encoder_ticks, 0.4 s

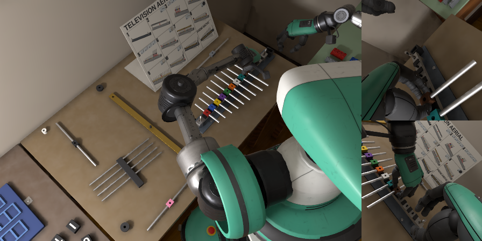R joints 94 76 -90 103 110 -51 -32, 506 -270 987, 5 7 -100, 62 78 8, 24, tips 15 28 124, 24 67 125, 6 66 125, -10 40 66, -21 39 60. L joints 91 6 -106 74 70 -37 17, 542 -145 868, 16 6 -99, -48 87 -3, 13, tips 15 -32 124, 24 -60 125, 6 -59 125, -10 -43 56, -22 -42 51. Torso joints 268. Base. Camera -100 360 1835, 46 -16 -87, -33 -95 0
3116,2913,1021,3221,3299,1467,1684,24,15,28,124,24,67,125,6,66,125,-10,40,66,-21,39,60,3084,2117,844,2887,2841,1628,2237,13,15,-32,124,24,-60,125,6,-59,125,-10,-43,56,-22,-42,51,268,0,0,2048

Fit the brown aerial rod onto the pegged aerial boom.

3116,2911,1021,3219,3300,1467,1683,23,15,29,124,24,67,125,6,66,125,-10,40,66,-21,39,60,3079,2115,843,2882,2838,1631,2235,0,15,-45,120,23,-55,123,6,-53,122,-10,-43,56,-22,-42,51,268,0,0,2048
